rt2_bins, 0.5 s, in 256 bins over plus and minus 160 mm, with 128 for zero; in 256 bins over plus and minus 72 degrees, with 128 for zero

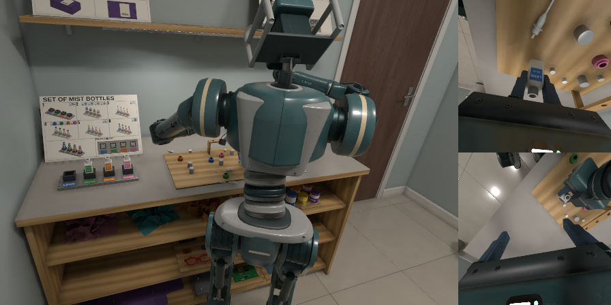R 417 3 256, 0 0 -100, 0 100 0, 110. L 397 123 73, 21 -28 -94, 79 61 -1, 30. Base. Camera -767 36 663, 89 11 -44, 17 -98 8

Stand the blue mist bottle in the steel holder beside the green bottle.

0 128 128 128 128 128 128 0 99 227 155 131 132 150 254 128 128 128
